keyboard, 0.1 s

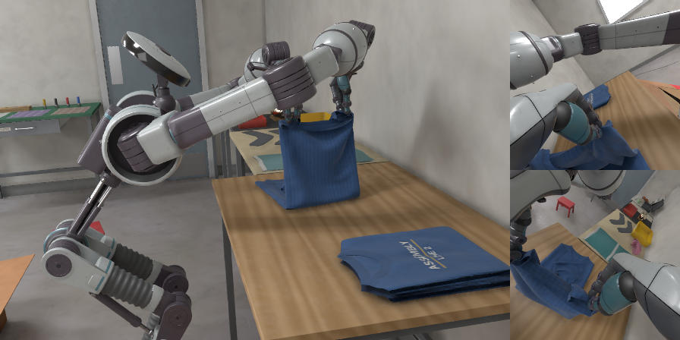R 294 296 1688, 9 96 -25, -32 27 91, 0, tips 21 46 154, 29 67 155, 6 64 156. L 99 300 1616, 6 98 -18, -34 19 92, 0, tips 22 -48 154, 30 -65 156, 6 -62 153. Base. Camera 608, -1 28 96, 100 5 0

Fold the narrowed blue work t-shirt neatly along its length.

R> a4 f8 w11 k1 L> a4 f8 w10 k1
